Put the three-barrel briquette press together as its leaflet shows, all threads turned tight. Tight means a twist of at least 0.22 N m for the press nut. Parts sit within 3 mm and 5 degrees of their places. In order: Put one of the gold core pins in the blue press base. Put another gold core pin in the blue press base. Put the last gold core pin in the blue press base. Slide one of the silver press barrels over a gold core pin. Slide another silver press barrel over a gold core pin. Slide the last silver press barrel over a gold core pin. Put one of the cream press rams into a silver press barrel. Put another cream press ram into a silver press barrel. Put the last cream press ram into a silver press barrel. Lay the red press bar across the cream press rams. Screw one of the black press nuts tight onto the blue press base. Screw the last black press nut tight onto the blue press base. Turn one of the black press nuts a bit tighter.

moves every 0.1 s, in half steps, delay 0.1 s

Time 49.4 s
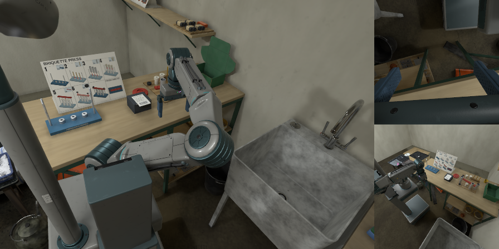C540 R502633427500600500411500454110e524589344

hold
B500500498
B500500493
B500500484
B500500475
B500500467
B500500460
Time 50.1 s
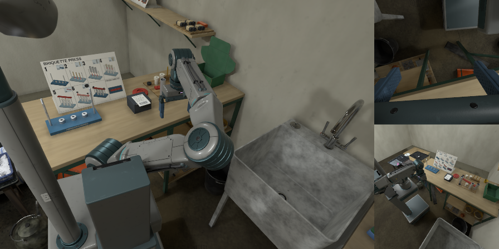C540 R504633425500600500409500458110e524589341

R502500499 B500500453
B500500446
B500500440
B500500435
B500500430
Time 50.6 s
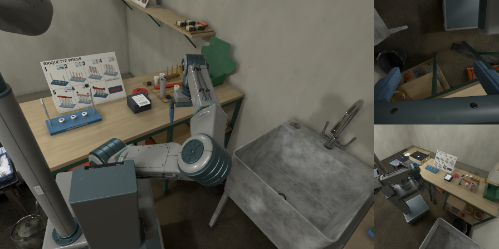C540 R516633416500600500403500474110e520589330

B500500425
B500500420
B500500417
B500500414
B500500413
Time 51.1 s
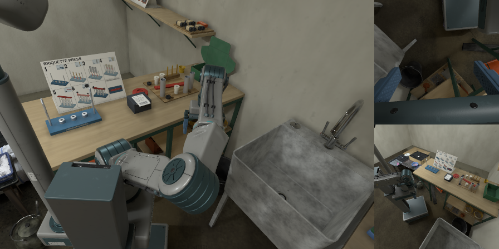C540 R530633398500600500400500501110e511589314

B500500411
B500500411
B500500411
B500500413
B500500414
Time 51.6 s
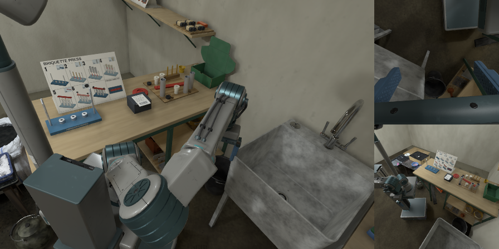C540 R539633373500600500405500532110e495589299

B500500417
B500500420
B500500425
B500500430
B500500435
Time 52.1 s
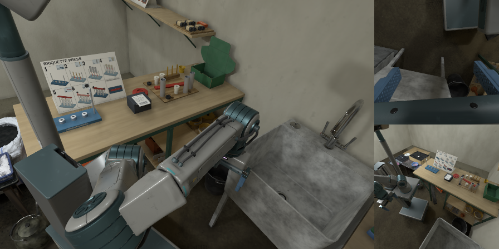C540 R540633349500600500418500558110e477589290

B500500441
B500500447
B500500455
B500500462
B500500469
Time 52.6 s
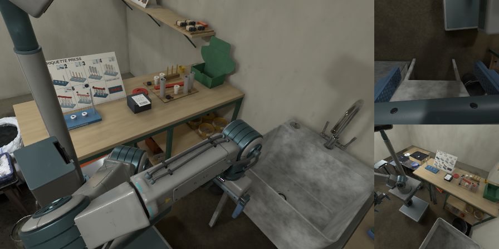C540 R537633332500600500432500573110e463589288

B500500477
R501500502 B500500485
hold
hold
hold
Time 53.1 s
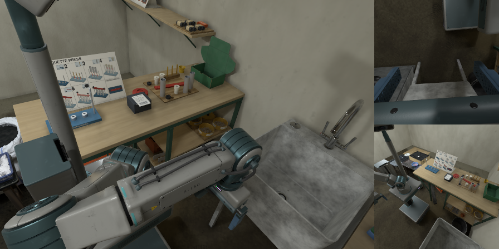C540 R535633326500600500438500578110e458589288

B500500498
B501500492
B503500481
B505500469
R500500500 B507500457
B508500447
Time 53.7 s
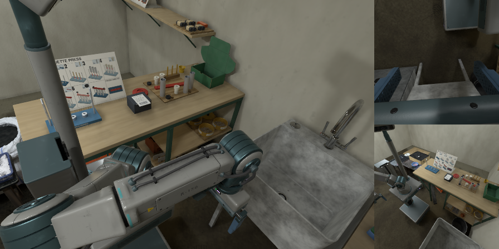C540 R535633323500600500441500581110e456589288

B510499439
B511499432
R500500500 B512499426
B512499421
R499500498 B513499418
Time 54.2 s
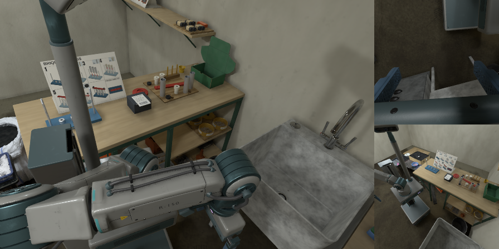C540 R530633310500600500460500592110e445589293

B513499416
B514499416
B513499417
B513499421
B512499426
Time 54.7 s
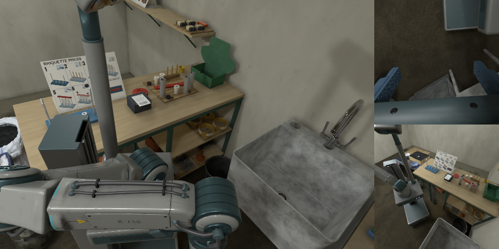C540 R519633294500600500489500599110e433589303

B511499433
B509499441
B508499450
B506499460
B505500471
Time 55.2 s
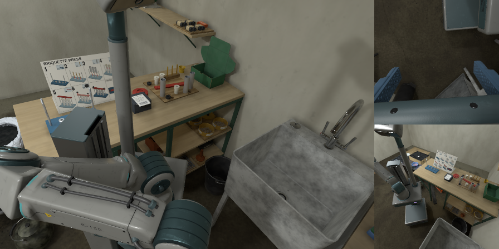C540 R507633284500600500512500599110e426589312

R501500502 B503500483
hold
R503500500 B500500502
B501500507
B503500513
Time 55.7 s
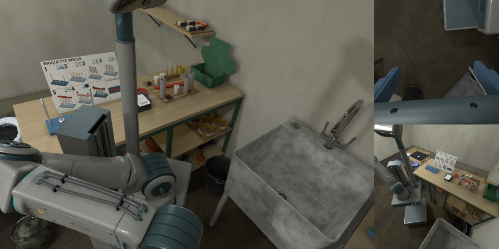C540 R504633282500600500518500598110e425589315

B505500519
B506500524
B507500528
B509500532
B510500536
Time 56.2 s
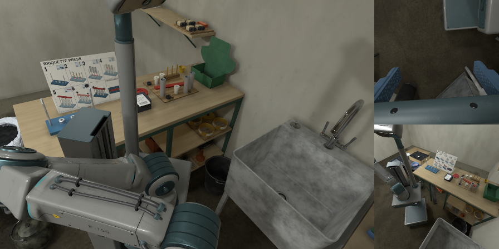C540 R512633284500600500512500599110e430589311

B511500541
B512500546
B514500550
R503500500 B515500554
B516501559
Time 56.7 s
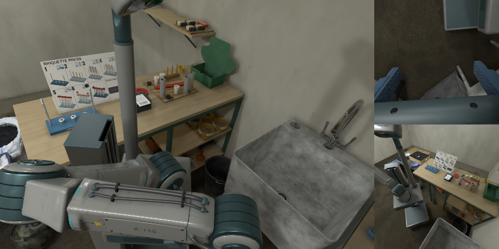C540 R529633289500600500497500600110e444589305

B516501563
B517501567
B518501569
B520501574
B521501577
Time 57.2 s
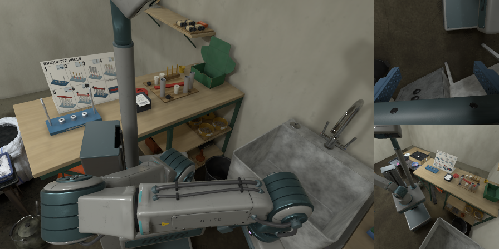C540 R552633302500600500475500597110e466589298

B521501580
B521502583
B522502585
B523502587
B524502588
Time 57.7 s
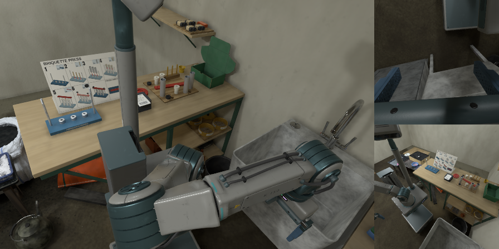C540 R576633325500600500449500586110e495589298

B524502590
B524502591
B524502592
B525503594
R500500503 B525503594
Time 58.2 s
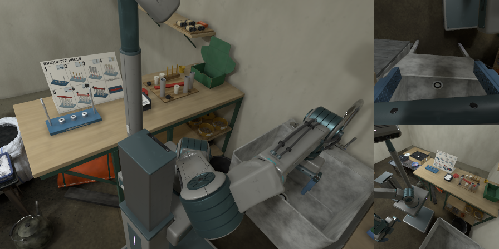C540 R595633358500600500425500566110e526589306

B525503593
B525503591
B525503591
B525503590
B524503589
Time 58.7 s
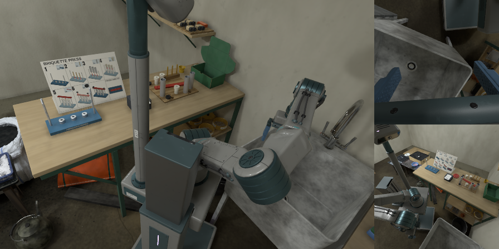C540 R602633398500600500407500537110e554589326

B524503588
B524503586
B523502584
B522502582
B522502581
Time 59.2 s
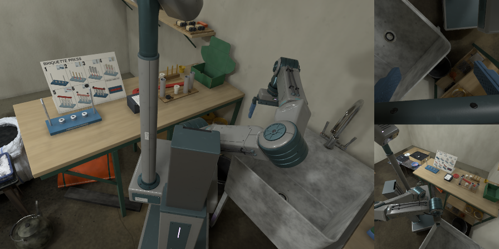C540 R596633435500600500400500506110e573589352

B522502580
B521502577
B520502574
R500498497 B519502571
B518502568
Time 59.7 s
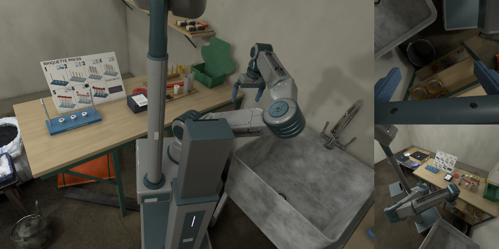C540 R581633466500600500403500478110e583589380

R500500500 B517502564
B516502561
B515502557
B514502553
B513502548
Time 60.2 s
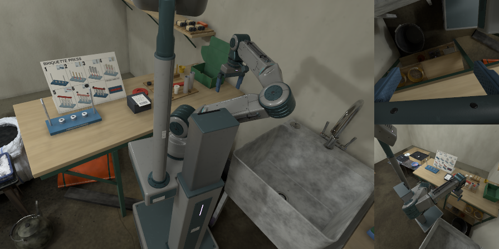C540 R563633487500600500410500456110e585589403

B512502544
B511502541
R502500499 B510502536
B508502532
B507501527
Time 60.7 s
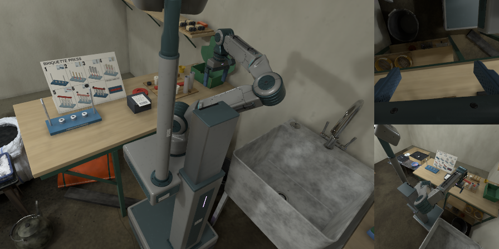C540 R548633498500600500418500442110e583589419

B506501523
B504501518
B503501513
B502501509
hold
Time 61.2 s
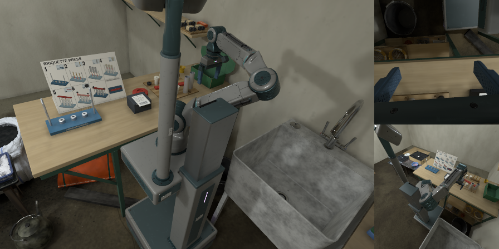C540 R541633503500600500423500436110e581589426

R500500500
hold
hold
hold
R493504515 B500500500
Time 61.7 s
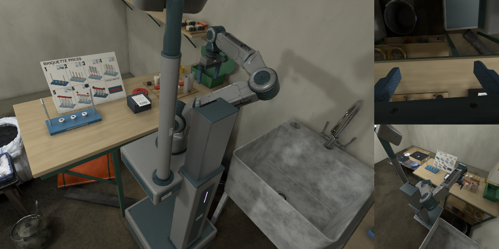C540 R541633503500600500423500436110e581589427

R485508535501502502500
R470516565504504502500e494486561
R459520587505506504460e490484583
R452522602506506505460e486486595
R452522609509508506460e483490597
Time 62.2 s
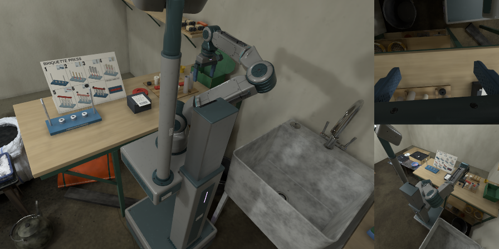C540 R535636515499600502422500438108e579586438

R452522609512508506460e480496594
R451522608512510506464e478502594
R451522608510510508500e475506590
R452522609512510506500e473510590
R452524609512510506500e470514587
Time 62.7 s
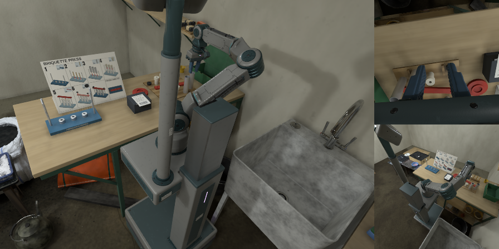C540 R523642542493599509417500444032e574586463

R449526609513512508500e469518585
R449526609513512508500e467522582
R451526608515512507500e464526581
R451526608513510505500
R451526608513510505500
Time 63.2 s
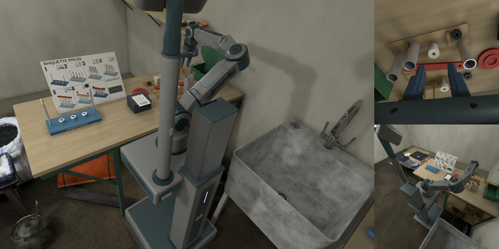C540 R510648570489597520412500452032e565590486

R451526608515512507500
R451528608515512507500
R451528608513512505500
R451530608512510504500
R451528608513510505500
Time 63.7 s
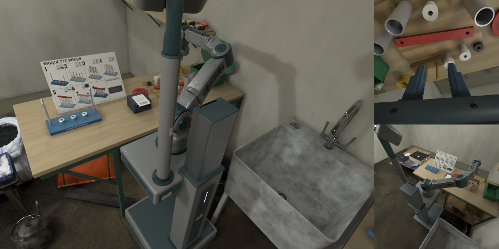C540 R497655598487594531408500461032e551599505

R452530606512510504500
R452530606512510504500
R453532604511508502500
R459532595510506503500
R464530581508506501500
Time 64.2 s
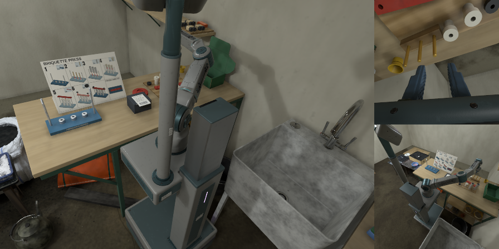C540 R485663625486590541405500469032e530612522

R476528553
R488524528504502499500
R500514510
hold
hold
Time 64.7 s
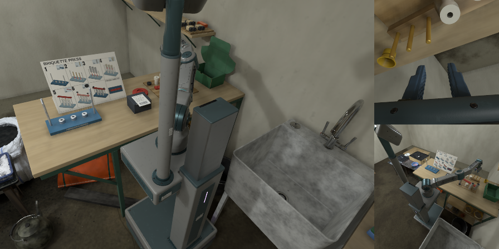C540 R479670637487589544404500471032e515622528

hold
R505512504
R510526508501502502500
R511544509
R511554509
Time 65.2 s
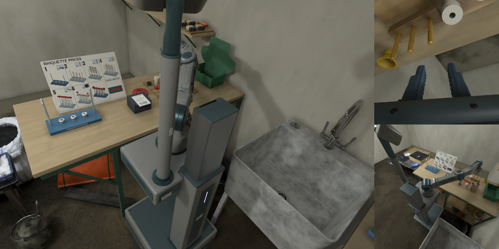C540 R480672638487588545404500472032e516623528

R509552506
R504544502
R500536500
R500536500
R500534500
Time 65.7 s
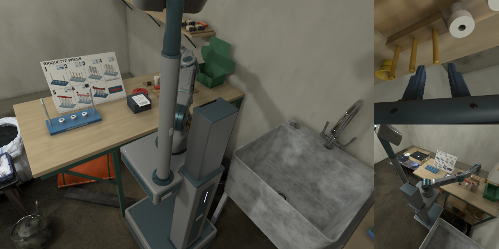C540 R482685639487588545404500472032e517630529

R500528500
R499520498e500502500
R499516498
R500510500
R500506500
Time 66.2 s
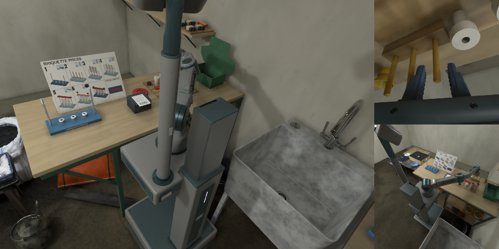C540 R482691639487588545404500472032e517631529

hold
R500500500500500500468
hold
hold
hold
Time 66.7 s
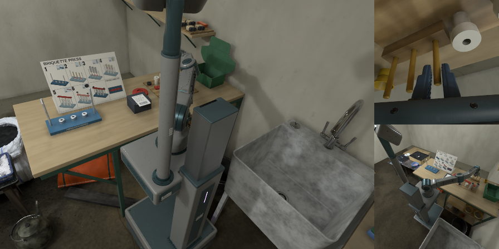C540 R482692639487588545404500472009e517632529

hold
hold
R500486500
R500470500
R499452498
R499442498
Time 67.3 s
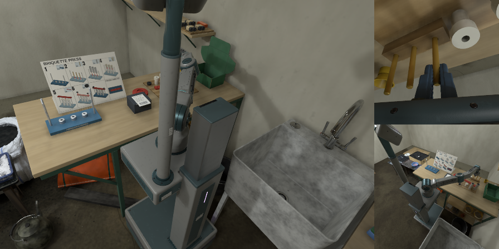C540 R482688639487588545404500472009e517630529

R497426495500494500500
R488418486500490500500
R470428465500486500500
R448450443500484500500
R431474426500482500500
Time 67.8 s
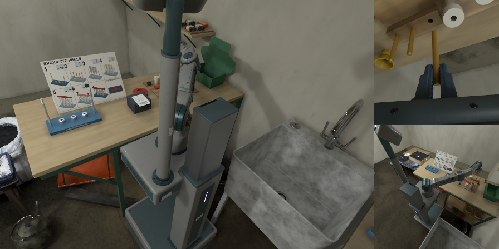C540 R479671636484588544406500466009e518621527

R420488417498480501500
R416496412498478501500
R416498412498478501500
R416500412498476501500
R416502412500474500500
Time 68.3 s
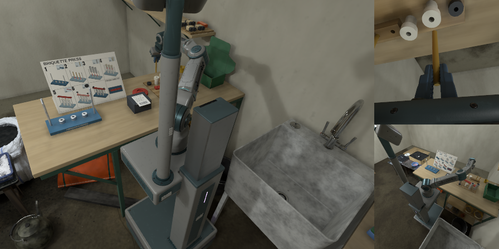C540 R459668615476588541413500450009e527609522

R416502412500474500500
R416500412498474501500
R418502411498472501500
R419502412500472500500
R419502412500472500500
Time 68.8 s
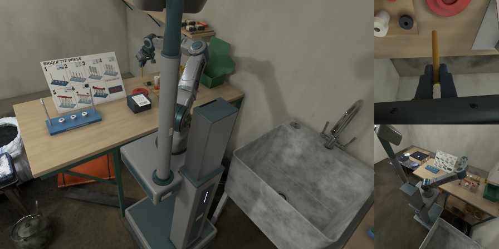C540 R438668592467588534427500431009e526604519

R418500411498470501500
R420502410498470501500
R421502409500470500500
R421502409500472500500
R421502409500472500500e462504509
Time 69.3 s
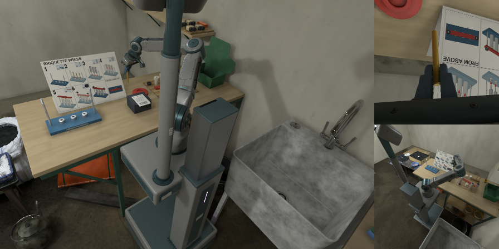C540 R417669569459588525447500415009e520601520

R423502410500472500500
R423504407498470501500
R422504406498470501500
R423504407500472500500
R426504408500472500500
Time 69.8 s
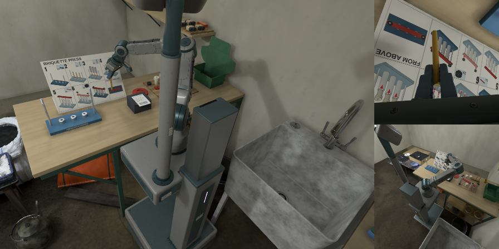C540 R397669545454588513471500404009e509602522

R426504405500472500500
R427506407500474500500e433514503
R426506408500476500500
R427508407498476501500
R429508406498476501500
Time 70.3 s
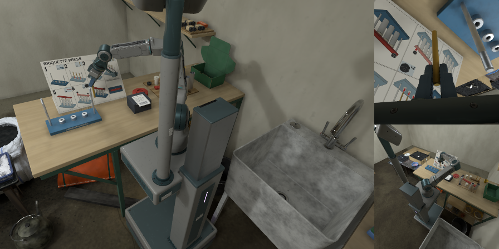C540 R378671521453588503494500400009e492604522

R429510406500476500500
R429512406500478500500
R431514404500480500500
R433516408501482502500
R440518415501484502500e426524478
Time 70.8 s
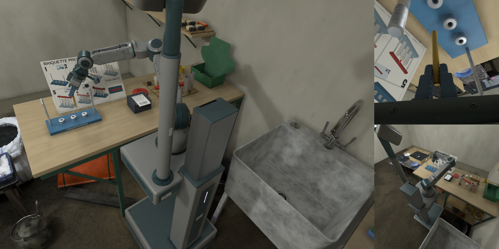C540 R359674496453588492515499401009e471607518

R450522428500486500500
R470522453
R484520477498496501500e479524498
R496512491e493520505
hold
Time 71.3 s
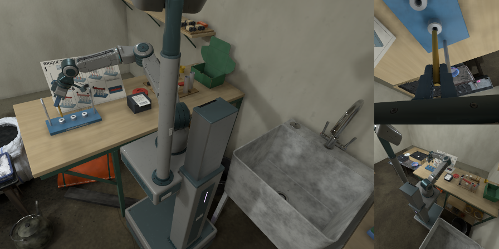C540 R348679481454588488525499403009e458613514

hold
hold
hold
hold
R496506501500498500500e496530508
R492512503e495552513
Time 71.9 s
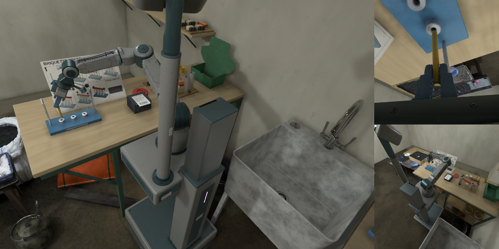C540 R348680480454588487525499403009e458614514

R492516503500500500500e492548510
R497514502e493528505
R500512497e498518504
R502514499e500512503
R500518500e500516503
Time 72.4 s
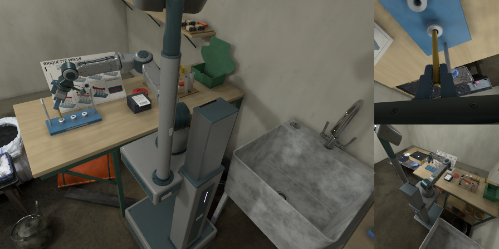C540 R347684481454588487525499403009e456624517

R501524502e501520504
R501520502e497516502
R501514502e500512503
Re498510501
hold
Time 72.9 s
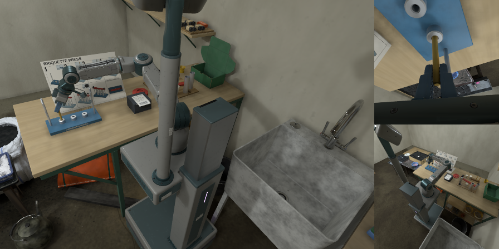C540 R347688481454588487525499403009e456628517

hold
hold
R500504500502500499510
R500504500502500499509
hold
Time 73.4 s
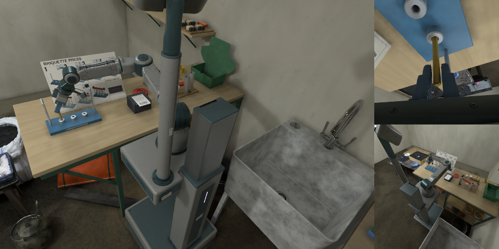C540 R347689481454588488525499403018e456628517

hold
R501490502
R501476502e502476496
R500460500e504456492
R502448499e505448489
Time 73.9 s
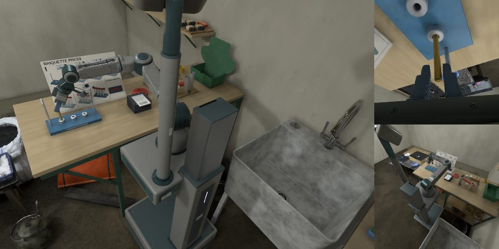C540 R347686481454588488525500403018e456626517

R509442513500504500500e518434490
R522442538498508501500e537430496
R540448565498514501514e557444509
R556462583500518500500e573466520
R567476592501520502500e580478524
